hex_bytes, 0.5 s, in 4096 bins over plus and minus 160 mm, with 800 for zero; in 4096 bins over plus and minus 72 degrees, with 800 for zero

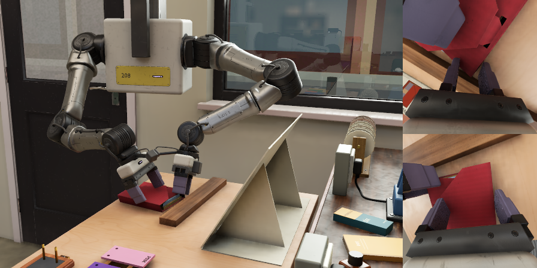R -148 467 1204, 49 87 -8, -48 19 -86, 84. L -56 483 1255, -16 92 -35, 23 38 90, 37. Base. Camera 1331, 0 24 97, 100 -1 0

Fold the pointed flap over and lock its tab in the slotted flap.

7ED7898117B37FE7CB1C58008008008008008009C2800800800
